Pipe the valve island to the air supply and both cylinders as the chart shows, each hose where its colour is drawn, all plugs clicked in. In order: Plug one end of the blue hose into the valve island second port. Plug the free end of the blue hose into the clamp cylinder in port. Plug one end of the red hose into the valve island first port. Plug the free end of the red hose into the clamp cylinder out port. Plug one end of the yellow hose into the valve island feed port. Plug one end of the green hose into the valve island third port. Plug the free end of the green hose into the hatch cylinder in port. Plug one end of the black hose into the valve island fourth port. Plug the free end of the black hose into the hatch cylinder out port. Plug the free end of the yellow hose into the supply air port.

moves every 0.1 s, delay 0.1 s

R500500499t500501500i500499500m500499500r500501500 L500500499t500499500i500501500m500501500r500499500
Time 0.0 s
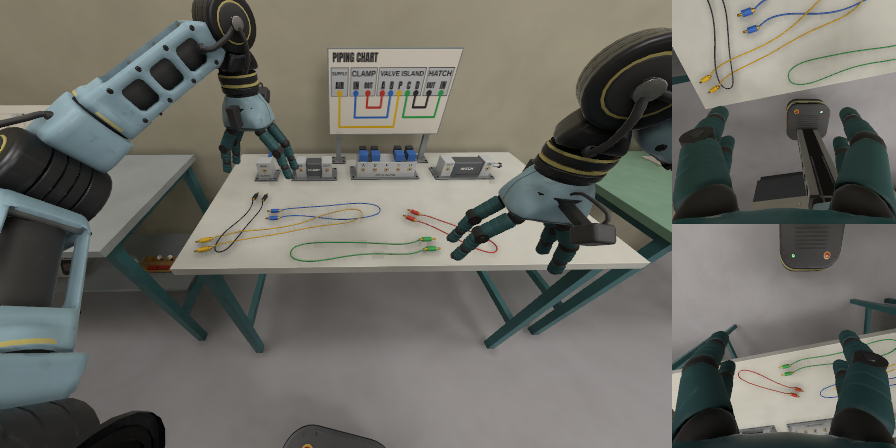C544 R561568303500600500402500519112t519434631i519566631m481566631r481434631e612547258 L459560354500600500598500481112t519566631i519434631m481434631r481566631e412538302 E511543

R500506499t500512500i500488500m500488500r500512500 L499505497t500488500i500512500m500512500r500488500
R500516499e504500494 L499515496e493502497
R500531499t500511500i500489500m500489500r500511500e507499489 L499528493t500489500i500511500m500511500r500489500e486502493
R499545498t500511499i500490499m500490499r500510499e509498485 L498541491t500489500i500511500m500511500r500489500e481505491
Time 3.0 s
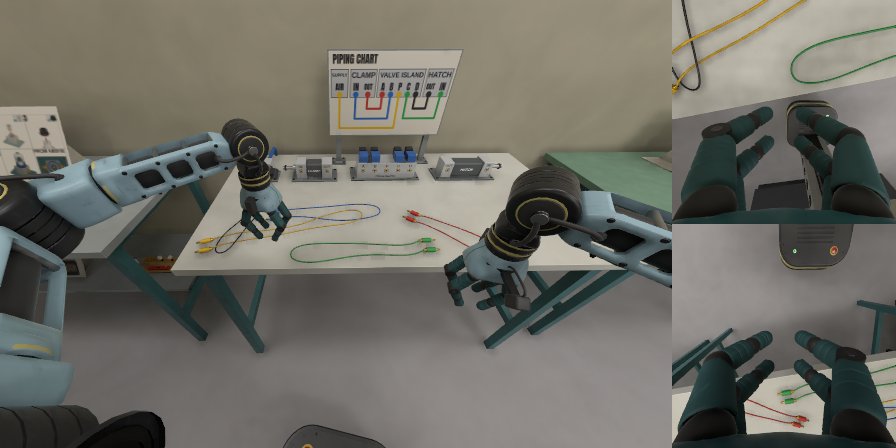C544 R561600303500600500402500519022t519481631i519519631m481519631r481481631e617552251 L457600346500600500598500481023t519520631i519481631m481481631r481519631e398550297 E511543

R500468499e499472501 L500467499e501472501
R500471499e499473501 L500470499e501472501
R500473499e499473501 L500473499e501473501
R500474499e500474501 L500474499e501474501
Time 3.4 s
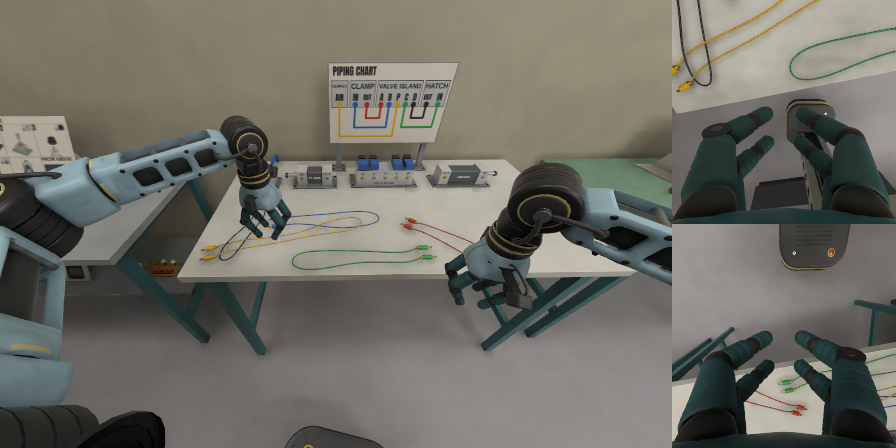C544 R561599303500600500402500519022t519481631i519519631m481519631r481481631e617552252 L457598346500600500598500481023t519520631i519481631m481481631r481519631e398550297 E511543

R500473499e500473501 L500473499e501473501
R500476499e500473501 L500476499e501473501
R500482499e500478501 L500482499e501479501
Le501489501
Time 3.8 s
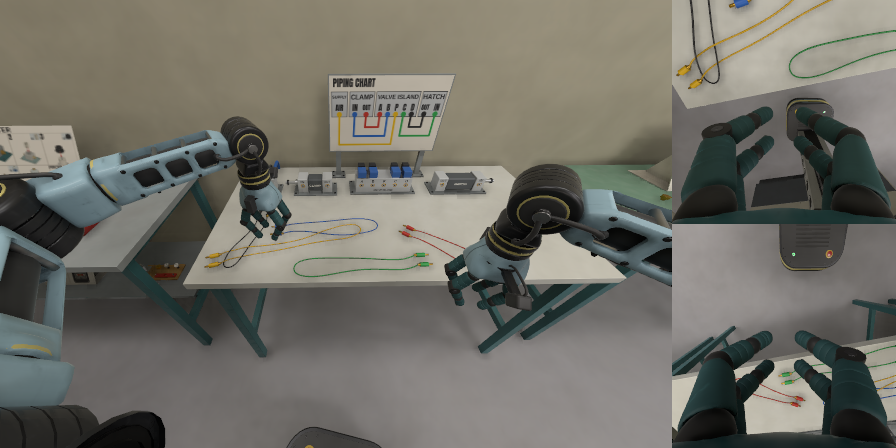C544 R561599303500600500402500519022t519481631i519519631m481519631r481481631e617552251 L457599346500600500598500481023t519520631i519481631m481481631r481519631e398550297 E511543

hold
R500499499
hold
hold
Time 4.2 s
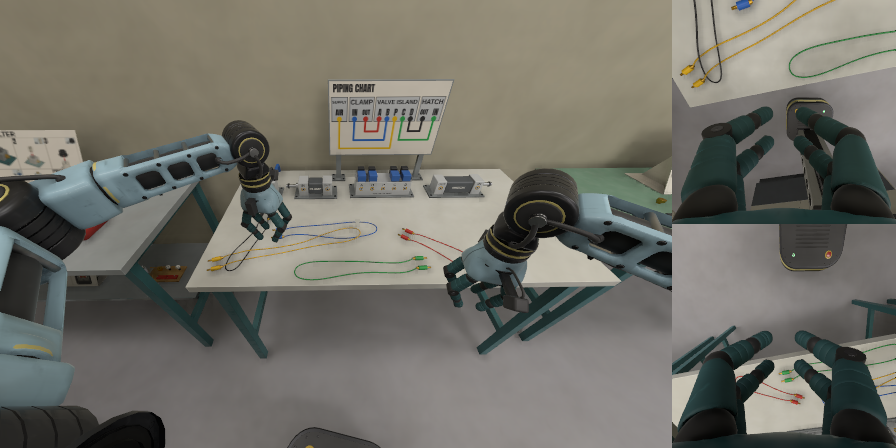C544 R561601303500600500402500519022t519481631i519519631m481519631r481481631e617553251 L457601346500600500598500481023t519520631i519481631m481481631r481519631e398550297 E511543

hold
B502499501
B507498502
L500500500 B513496503
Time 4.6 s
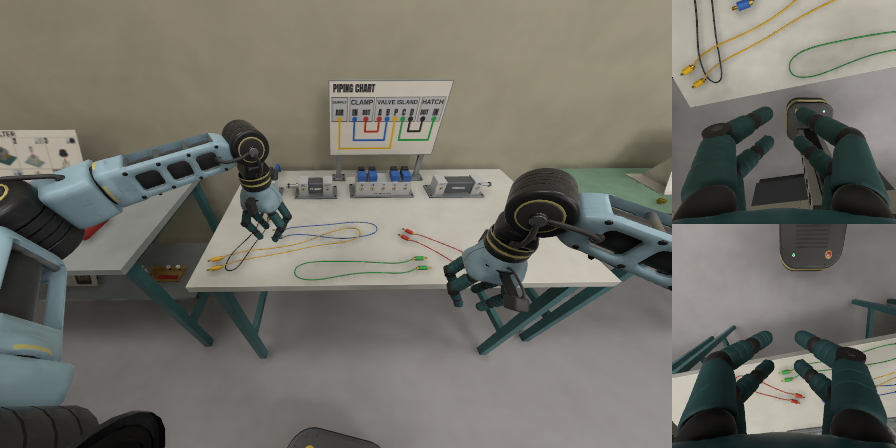C544 R561600303500600500402500519022t519481631i519519631m481519631r481481631e617553252 L457600346500600500598500481023t519520631i519481631m481481631r481519631e399550297 E511543

B519494504
B525492506
B530490507
B535489508
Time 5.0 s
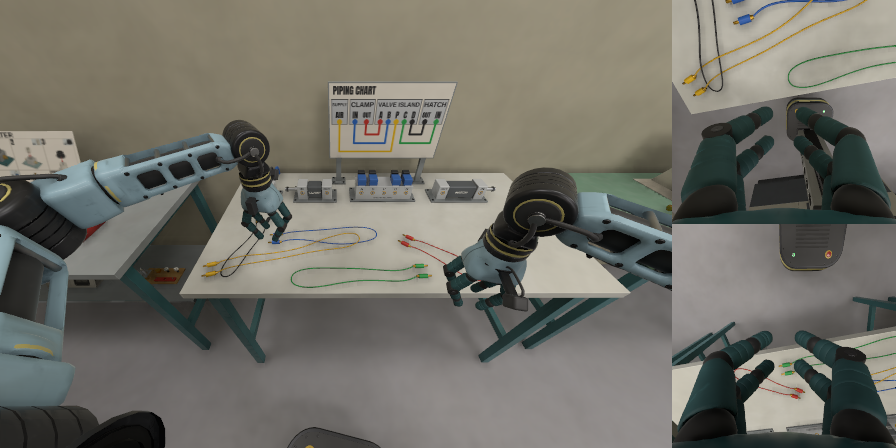C544 R561601303500600500402500519022t519481631i519519631m481519631r481481631e616553250 L457601347500600500598500481023t519520631i519481631m481481631r481519631e398551296 E511543

B539488510
B544486511
B548485512
B551484512
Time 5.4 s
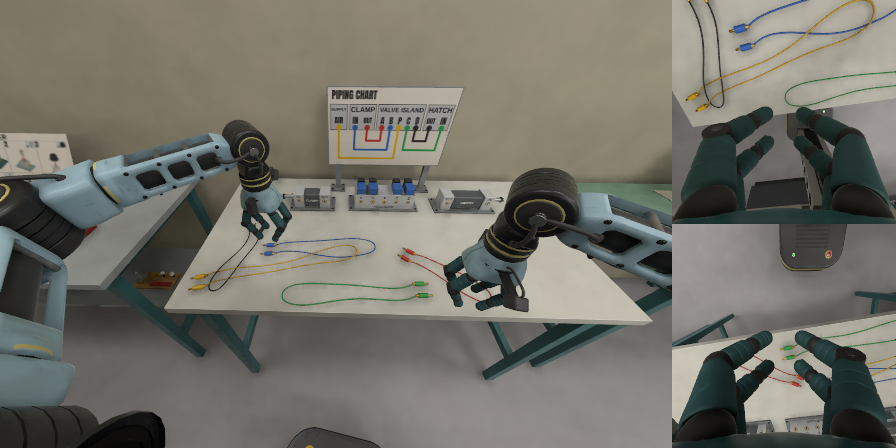C544 R561600303500600500402500519022t519481631i519519631m481519631r481481631e616553249 L457600347500600500598500481023t519520631i519481631m481481631r481519631e398551296 E511543

B553483513
B555482513
B557482514
B558482514
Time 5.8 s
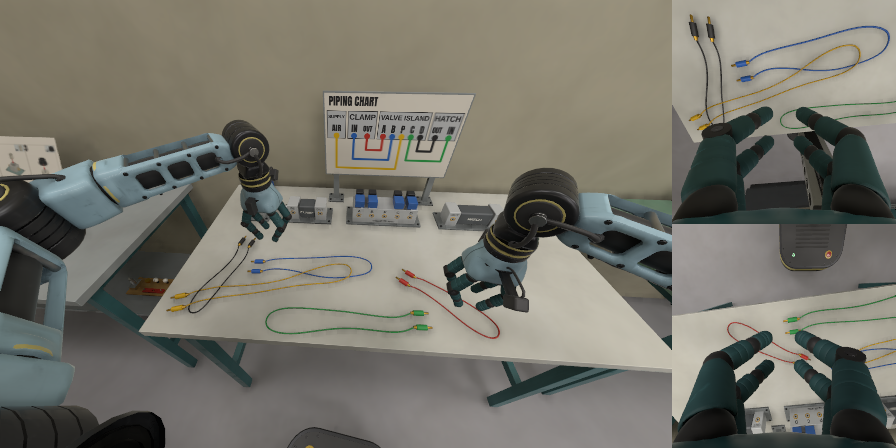C544 R561600303500600500402500519022t519481631i519519631m481519631r481481631e615553248 L457600346500600500598500481023t519520631i519481631m481481631r481519631e397550295 E511543

B558482514
B558482514
B557482514
B555483513
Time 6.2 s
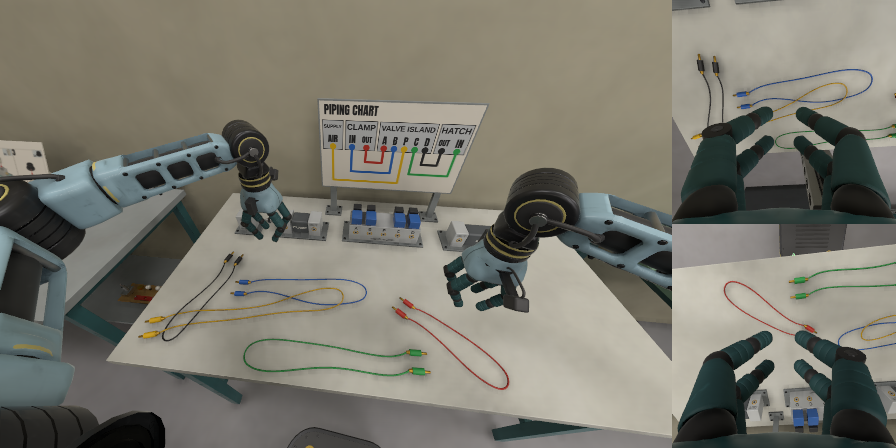C544 R561600303500600500402500519022t519481631i519519631m481519631r481481631e615553248 L457600346500600500598500481023t519520631i519481631m481481631r481519631e397550294 E511543

B553483513
B550484512
B547485512
B543487510
